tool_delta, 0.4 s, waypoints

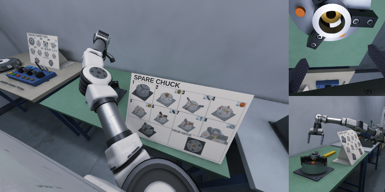R -332 345 621, -44 90 1, -4 0 -100, 107. Base. Camera 612, 0 70 72, 100 0 0

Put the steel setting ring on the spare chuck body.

done
